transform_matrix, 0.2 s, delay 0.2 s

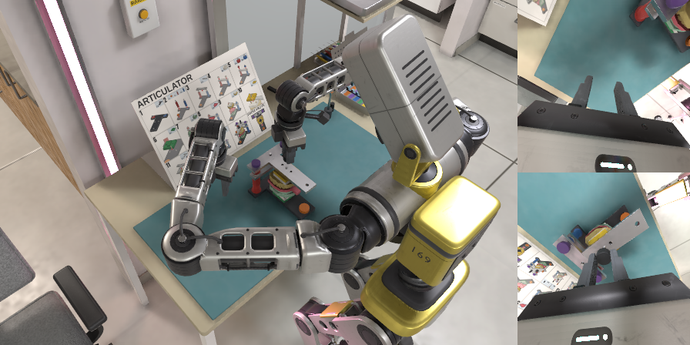R 372 34 195, 0 0 -100, -91 42 0, 25. L 432 237 166, 0 0 -100, -89 -46 0, 40. Base. Camera -203 657 1138, 48 -43 -77, -67 -74 -1
right matrix: -0.423 -0.906 -0.001 0.372 -0.906 0.423 -0.003 0.034 0.003 -0.001 -1.000 0.195; gripper: 0.025
left matrix: 0.458 -0.889 0.001 0.432 -0.889 -0.458 -0.001 0.237 0.001 -0.001 -1.000 0.166; gripper: 0.040
base: 0.000 0.000 0.000

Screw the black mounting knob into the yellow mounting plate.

right matrix: -0.403 -0.915 0.004 0.373 -0.915 0.403 0.002 0.037 -0.003 -0.003 -1.000 0.191; gripper: 0.000
left matrix: 0.458 -0.889 0.001 0.432 -0.889 -0.458 -0.001 0.237 0.001 0.000 -1.000 0.166
